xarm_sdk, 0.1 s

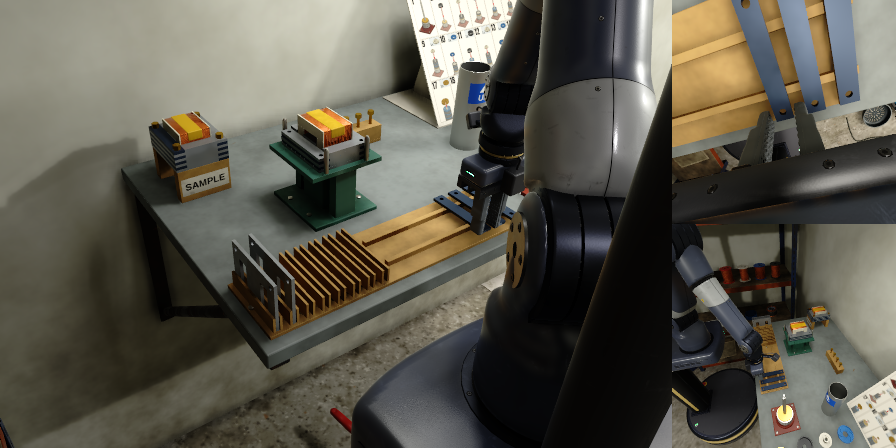R 356 -233 24, 3 1 -100, 0 -100 -1, 25. Base. Camera -153 405 566, 67 -47 -58, -56 -83 1
arm.set_servo_cartesian([356.1, -232.9, 24.4, -179.6, -1.4, -0.1])
arm.set_gripper_position(190)
base.move(0.0, 0.0, 0.0)

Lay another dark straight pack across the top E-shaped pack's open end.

arm.set_servo_cartesian([356.6, -232.5, 22.6, -179.7, -1.4, -0.1])
base.move(0.0, 0.1, 0.0)
